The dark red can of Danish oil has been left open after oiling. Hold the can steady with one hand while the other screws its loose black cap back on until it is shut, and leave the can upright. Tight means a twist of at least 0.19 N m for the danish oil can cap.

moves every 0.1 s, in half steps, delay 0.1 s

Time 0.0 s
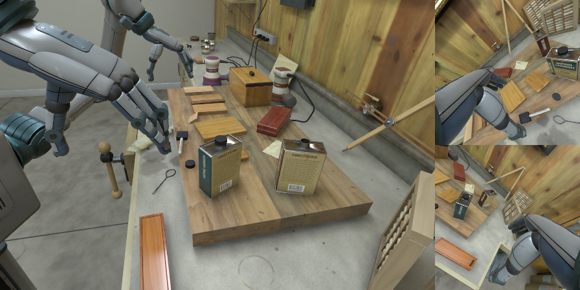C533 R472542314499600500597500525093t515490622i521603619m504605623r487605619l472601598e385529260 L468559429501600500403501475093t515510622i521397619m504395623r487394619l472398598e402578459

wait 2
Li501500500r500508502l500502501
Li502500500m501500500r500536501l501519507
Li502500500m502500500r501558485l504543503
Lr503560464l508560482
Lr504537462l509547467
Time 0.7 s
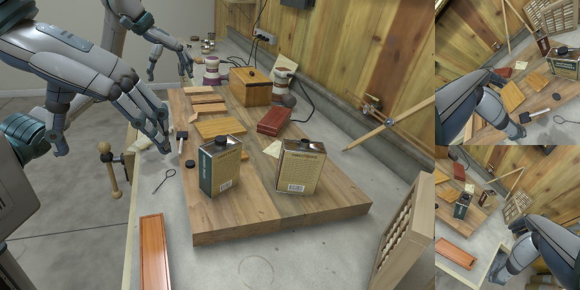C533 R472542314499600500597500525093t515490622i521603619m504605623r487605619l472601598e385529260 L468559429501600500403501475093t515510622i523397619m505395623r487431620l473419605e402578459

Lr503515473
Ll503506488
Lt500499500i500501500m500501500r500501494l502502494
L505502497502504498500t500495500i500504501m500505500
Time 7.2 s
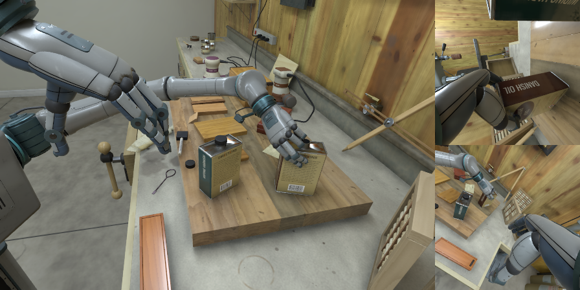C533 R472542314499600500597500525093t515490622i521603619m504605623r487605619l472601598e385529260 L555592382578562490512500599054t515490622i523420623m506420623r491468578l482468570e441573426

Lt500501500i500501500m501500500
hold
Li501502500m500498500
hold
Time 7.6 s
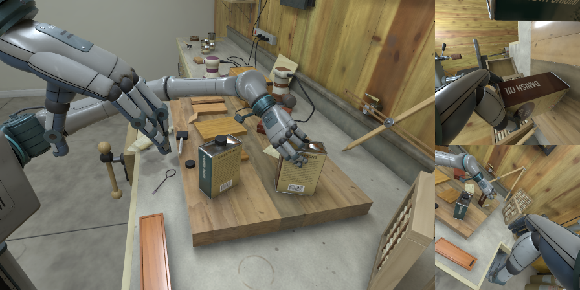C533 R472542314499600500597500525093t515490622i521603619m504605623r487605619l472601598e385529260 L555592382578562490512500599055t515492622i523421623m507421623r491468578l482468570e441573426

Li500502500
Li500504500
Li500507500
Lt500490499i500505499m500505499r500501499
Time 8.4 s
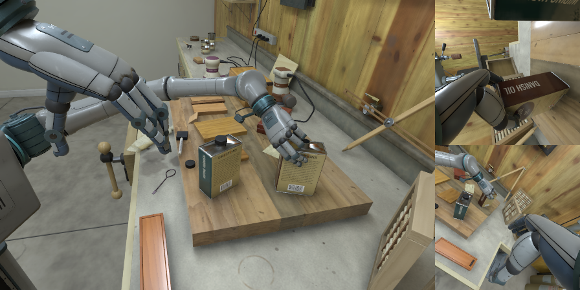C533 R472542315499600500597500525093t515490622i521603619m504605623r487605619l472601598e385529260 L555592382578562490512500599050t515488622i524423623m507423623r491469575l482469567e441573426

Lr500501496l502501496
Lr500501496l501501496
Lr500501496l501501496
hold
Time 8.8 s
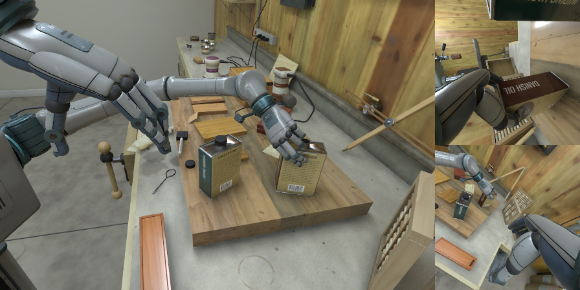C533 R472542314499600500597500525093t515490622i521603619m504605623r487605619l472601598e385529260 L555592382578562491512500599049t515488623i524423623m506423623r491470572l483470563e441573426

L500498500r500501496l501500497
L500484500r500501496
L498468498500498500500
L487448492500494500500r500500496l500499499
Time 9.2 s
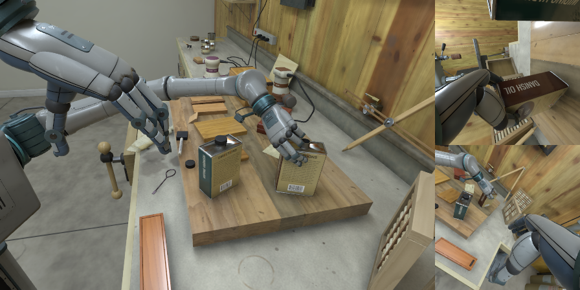C533 R472542314499600500597501525093t515490622i521603619m504605623r487605619l472601598e385529260 L555590382578562491512500599049t517488623i524423623m506423623r492472568l484470558e441572425

L470440483500488500500
L450456471500478500500
L434482460500470500500e450482558
L426496455498468498500t501460486r500500497
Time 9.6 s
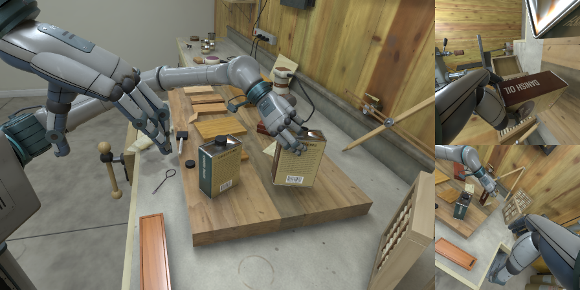C533 R472542314499600500597501525093t515490622i521603619m504605623r487605619l472601598e385529260 L547581378578563501499499600049t517488623i524423623m506423623r492471565l483469557e433566434

L423496451498468498500
L422498448498466500500
L423498451498466502500
L425496451498466502500
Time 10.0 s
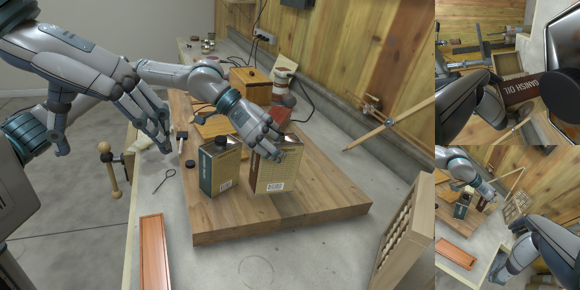C533 R472542315499600500597501525093t515490622i521603619m504605623r487605619l472601598e385529260 L533581369577562518477500597049t516488623i524423623m506423623r492472564l483469557e426561438

L427496453500466500500
L427498453500464500500
L427498453500464500500
L429506453500466500500e513470460
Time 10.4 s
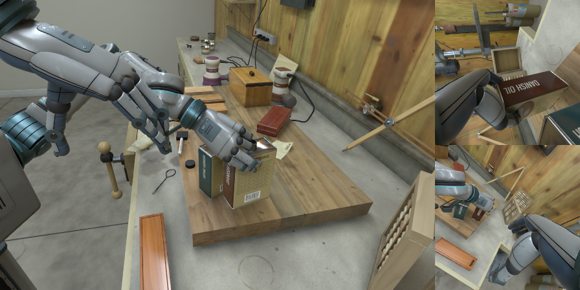C533 R472542315499600500597501525093t515490622i521603619m504605623r487605619l472601598e385529260 L514581359568562539450500586049t516488623i524423623m506423623r492472564l483469557e423550433

L434516456500470500500e539512464
L458536471500480502500e548542480
L484552489500490502500e542554493
L496546499e528546501
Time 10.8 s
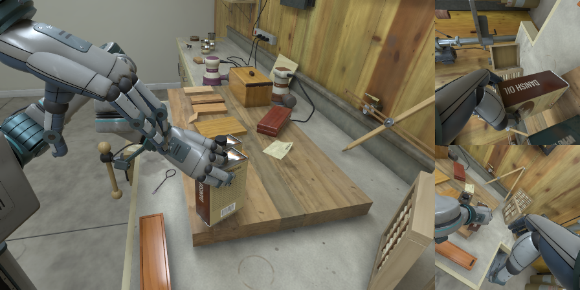C533 R471542314499600500597500525093t515490622i521603619m504605623r487605619l472601598e385530260 L502585351560562550436501576049t516488623i524423623m506423623r492472564l483469557e429553429

L498530502e516530501
L498512500e508514499
L498504500502500500500
L498500500
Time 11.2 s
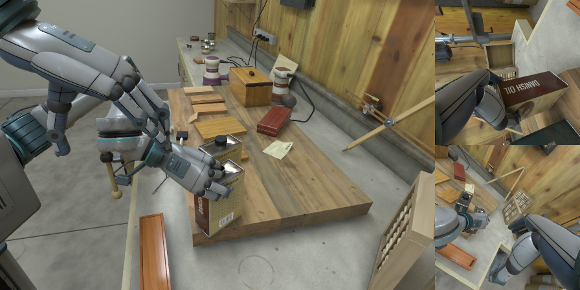C533 R472542315499600500597501525093t515490622i521603619m504605623r487605619l472601598e385529260 L502592352559562551434501575049t516488623i524423623m506423623r492472564l483469557e433560429

hold
Rt500504500i500496501m500495500r500496500l500497502 L500500500t501467491i498520497m500517496
Rt500505500r500495500 Lt500487498i499508499m500506499r500500499l501500500
Ri500497501m500495500l500497502 Lt500501500i500499500m500499500r500500499l500500499e504510501
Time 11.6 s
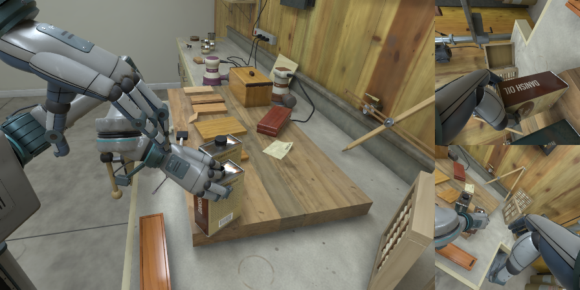C533 R472542314499600500597500525093t515491622i521602619m504604623r487604620l472601599e385529260 L502592352559562552434500575049t515488623i524423623m506423623r492472564l483469557e434560429

Rt500504500m500496500r500496500l500497502 L500502500t500503500i500497500m500497500r499500500l500500501
Rt500503500 Lt500505500i500496500m500496500r499500500l500500501
Ri500497501 Lt500513499i500488500m500485500r500500504l500501505
Rt500503500i500499500m500499500 Lt500514499i500482498m500481500r500498509l500500509
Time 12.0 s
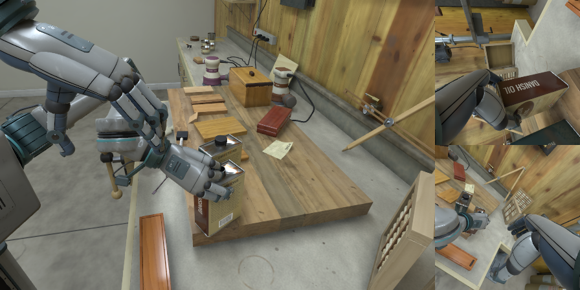C533 R472542314499600500597500525087t515497622i521599620m504598623r488598620l472596601e385530260 L502592351559562552434500575059t515492623i524418623m506418623r491472565l482469557e434561429

Rt500510501i500496501m500497500 Lt500509499i500487498m500487500l500500506
Rt500501500i500499500m500499500 Lt500502500m500496500r500499505l500498508
Rt500498500 Lt500499500r500499503
Rt500495499m500501500 Lr500499503l500498505
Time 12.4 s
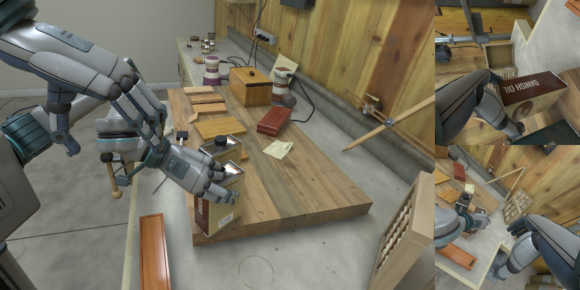C533 R472542314499600500597500525079t515502623i521596621m504596623r488598620l472596601e385530260 L502592352559562552434500575085t515503622i524403621m506403623r492470574l482469566e434561429

Lr500499503
Ll500499502e504508501
R502506502504504499500
R505514505509508497500 L500500500l500500501
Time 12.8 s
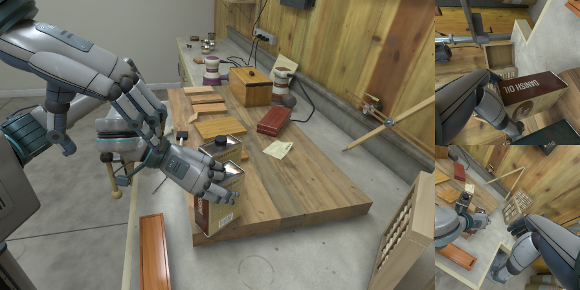C533 R471542314499600500597500525083t515498622i521597621m504597623r488598620l472596601e385529260 L502592351559562552434500575084t515502622i524403621m506403623r492469578l482468569e434562429

R509522510515512494500
R510528514521518493500 L498498498l500500501
R510532514526520492500 L489490490
R512534514526520492500 L479476482
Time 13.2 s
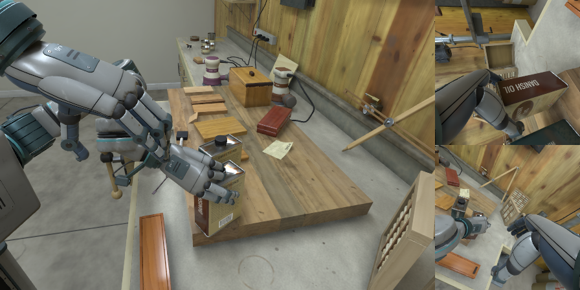C533 R474547317504599513599494513084t515498622i521597621m504597623r488598620l472596601e382530255 L502592351559562552434500575084t515502622i524403621m506403623r492469578l482468570e435562429

R512536514526522492500 L466458476498498502500
R511536516526522490500e485504483 L455442478495498503500t500496500i500502501m500503500
R511536516526522490500e486504487 L459438515490498511500t500488500i500509502m500511500
R511538516526522492500e485498495 L472442560485498516500i500509502
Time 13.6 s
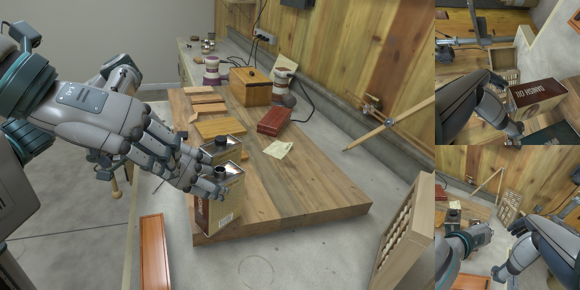C533 R477555321514594531599487495084t515498622i521597621m504597623r488598620l472596601e379531252 L494582347557565550434500575081t515500622i524404621m506405623r492469578l482468570e432557428

R511536520526522492500e486494502 L481446588481496519500t500490500i500511501m500511500
R512536522526522492500e490494500 L486450593480496521500t500493499i500510500m500505499
R511538518526522490500e498498502 L486456593480496521500t500494500i500503500m500505500
R512538514526522490500e502498502 L487466591480496521500i500503500m500503500
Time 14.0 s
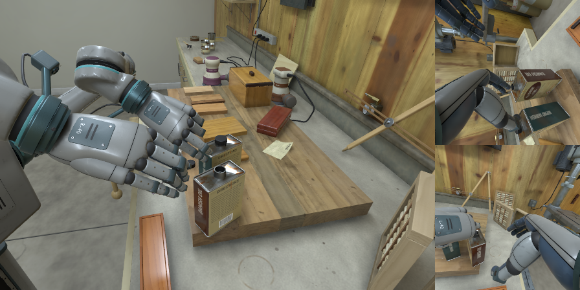C533 R480562326526585545596484476084t515498622i521597621m504597623r488598620l472596601e377530253 L489571365546578541432501573055t515487622i524418623m506417623r492469578l482468570e423562442

R512538514526522492500e507498507 L486490595480496521500t500498500i500504500m500506499r500500499l501500500
R511538518526522492500e511498510 L486516597480496521500t500502500i500502500m500501500r499500500
R510538522526522492500e516502511 L486534597482496521500t500494499i499503500m500505499r500500499
R513540520528522492500e525506508 L486540595483496519500t501480496i499510499m500510498r500501496l501501497
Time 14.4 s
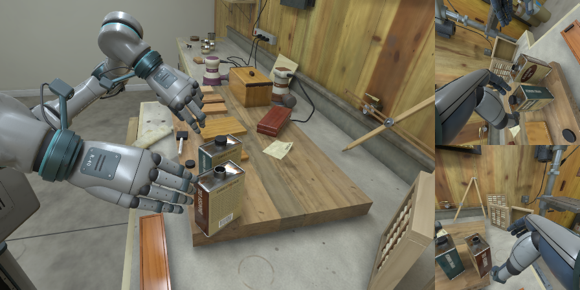C533 R482570330539574555589485457084t515498622i521597621m504597623r488598620l472596601e379530254 L485571386532590530430502571050t515486622i524421623m506421623r491469578l482468570e412573453

R513538516528522492500e534512506 L488548583481496519500t499500500i500499500m500498500r500500499l500500501
R511538516526522492500e542520501 L490558571480496521500t499507501m500495501r500500501
R507532519519516493500e553538487 L494554546485498518500
R506522513515512494500e558558469 L499544518490498512500
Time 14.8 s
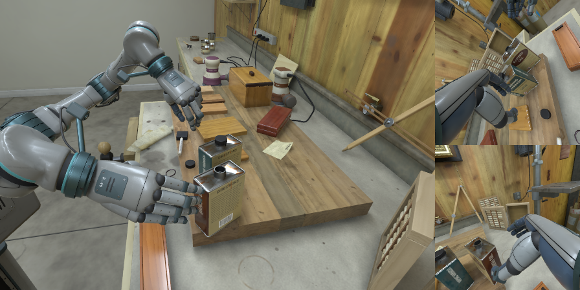C533 R485578334552560561580489442084t515498622i521597621m504597623r488598620l472596601e388535254 L482582402518597517428502569046t515482622i524421623m506421623r492469578l482468570e402584459

R504516511511508496500e566582460 L502540502492498509500m500499500
R502518514511506498500e580616459 L502538498495498507500
R505514507511508498500e582648461 L502540500493498507500
R508514503511510496500e575666478 L502544502492498509500
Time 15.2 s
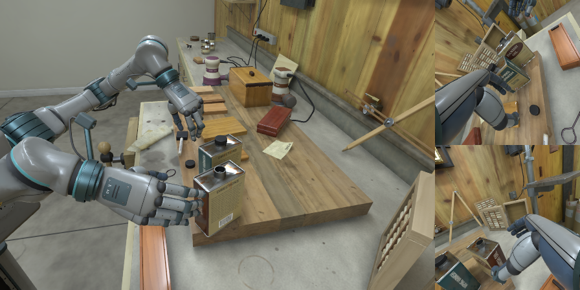C533 R485582338557554562576493436084t515498622i521597621m504597623r488598620l472596601e404559245 L482591403512599511427501569050t514485622i524420623m506420623r492469578l482468570e399587460

R510516502513512494500e561670500 L500544502492500509500
R508518503513512494500e547658520 L500546502490500509500
R507518505513510496500e529626531 L500546502490498509500
R504518511513510496500e520606538 L500544502490498509500
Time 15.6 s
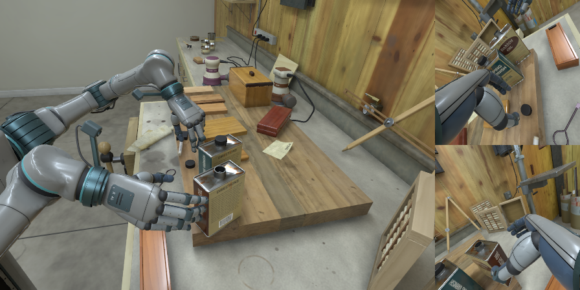C533 R487585338564546561570496429084t515498622i521597621m504597623r488598620l472596601e415591248 L482601403505600505427500568050t514485622i524420623m506420623r492469578l482468570e397590461

R504518511511510496500e513590541 L500542500492498509500
R503514507507506497500e506560527 L502528500495498505500
R502506502504502499500e500526510
hold
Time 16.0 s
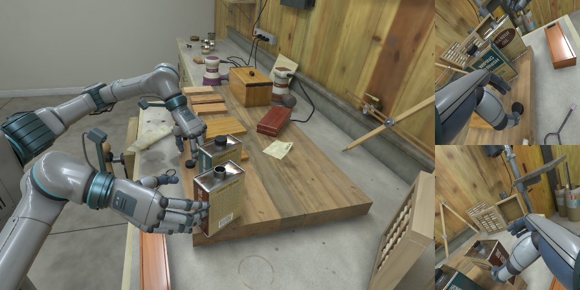C533 R489588339568541560566500425084t515498622i521597621m504597623r488598620l472596601e416605254 L482609403499600500426500567050t514485622i524420623m506420623r492469578l482468570e396592461

hold
hold
hold
hold
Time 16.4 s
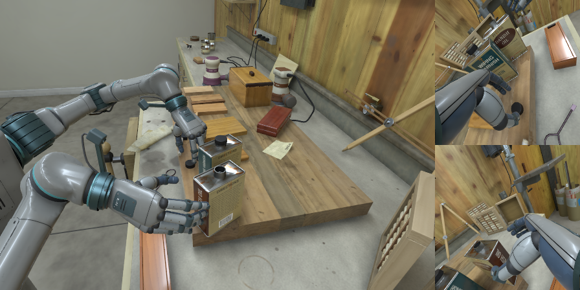C533 R488587339569540561566500425084t515498622i521597621m504597623r488598620l472596601e416605254 L482608403500600500426500567050t514485622i524420623m506420623r492469578l482468570e396591461

L500500500
hold
hold
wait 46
R512508510497500504500 L502510502
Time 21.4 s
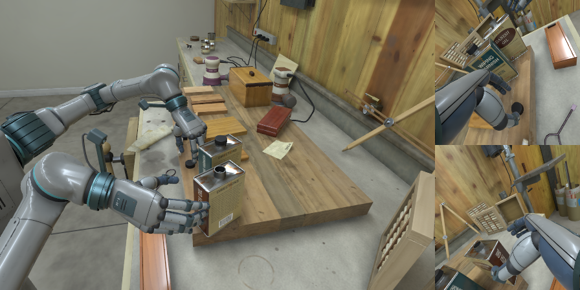C533 R488587339568540561566500425084t515498622i521597621m504597623r488598620l472596601e416605254 L482608403500600500426500567050t514485622i524420623m506420623r492469578l482468570e396591461

R527516523495500507500 L503522505
R537522533493498507500 L503528507
R541526535493498507500 L505530507
R539528535 L503528507
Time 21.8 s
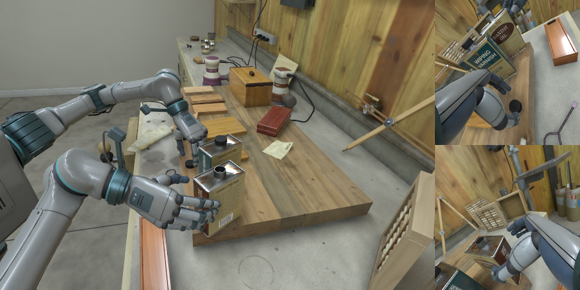C533 R495591344566546559567500426084t515498622i521597621m504597623r488598620l472596601e419603259 L483613404500600500426500567050t514485622i524420623m506420623r492469578l482468570e395592461

R537526535498500502500t500505500i500483502m500495500r500496500l501496502 L503522505
R535524532e512506537 L502514502
R528520525t500505500m500495500r500496500l500496502e508504526
R516514515t500504500i500493500m500495500r500496500l500496502e504502513
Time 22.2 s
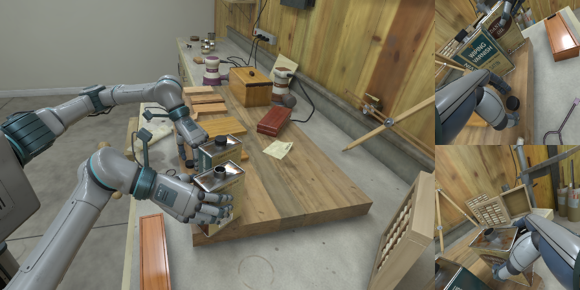C533 R502597352565548558567500426070t515502622i521582623m504593623r488594620l472592603e422603267 L483617405500600500426500567050t514485622i524420623m506420623r492469578l482468570e394593461

Rt500504500i500494500m500495500r500496500l500496502
Rt500498500i500494500m500495500r500496500l500496501
Ri499500500m500495500r500496500l500496501
Ri500501500m500495500r500496500
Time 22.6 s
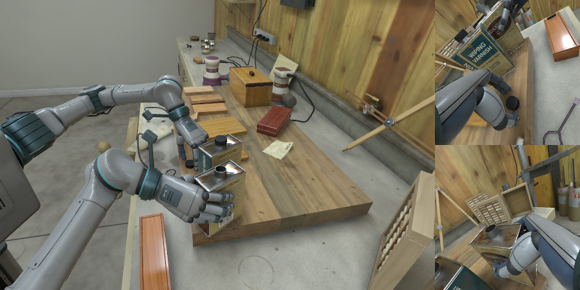C533 R504598353565548558567500426063t515504622i521578623m504587623r488590620l472587605e423603268 L483617405500600500426500567050t514485622i524420623m506420623r492469578l482468570e393593461

Rm500495500r500496500l500501500
Rm500495500r500496500l500501500
Rm500495500r500496500 L496504499
Rm500495500r500496500l500497501 L494506501
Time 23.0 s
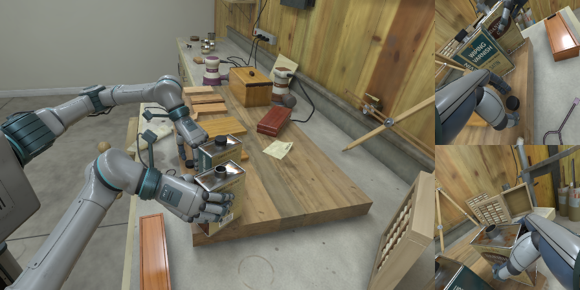C533 R504598353565548559567500426063t515502622i521579623m504580623r488584620l472587605e423603268 L483617405500600500426500567050t514485622i524420623m506420623r492469578l482468570e393594461

Rm500495500r500496500l500496501 L496508501
Rm500499500r500494500l500495501 L500510500
Rt500515500i500492500m500496499r500491500l501490502 L504510501
Rt502532497i499483498m500491498 L500500500t501499500
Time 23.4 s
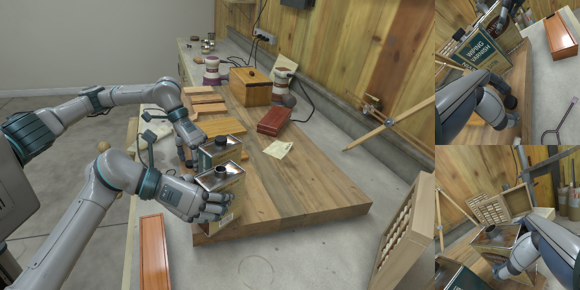C533 R503598353565548558567500426061t515502622i521579623m504578623r488579620l472582606e423603268 L482618405500600500426500567050t514486622i524420623m506420623r492469578l482468570e392594461

Rt503544490i499476495m500487496
Rt503538490i499477495m500487496r500491498 L500502502
Rt502542486i500471493m500481495l500498500
Rl500498500
